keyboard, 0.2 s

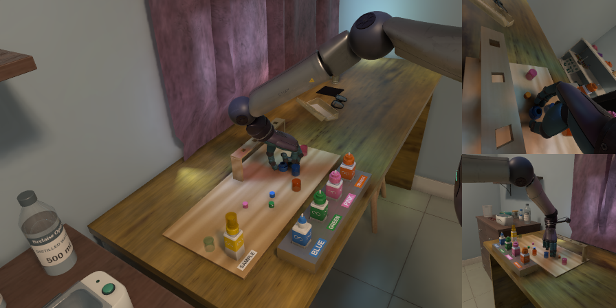R 101 610 873, 0 100 1, 98 0 20, 36, tips 15 21 124, 23 72 125, 7 72 126, -10 40 66, -21 39 59. Base. Camera 635, -5 54 84, 100 9 0

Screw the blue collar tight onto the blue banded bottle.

> x10
